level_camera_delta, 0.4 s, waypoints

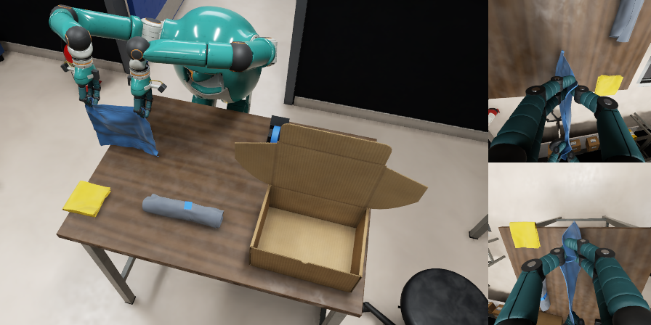R -520 963 972, -10 98 -17, 23 18 96, 0, tips 0 -5 145, 12 0 145, -12 5 148. L -334 964 922, -11 98 -17, -24 -20 -95, 0, tips 0 4 145, 12 0 146, -12 -3 147. Base. Camera 1184, 1 80 60, 100 -1 0

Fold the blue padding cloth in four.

R493528468501500500500t500526484i500483490m500474485 L493529470502500499500t500475484i500519489m500522488
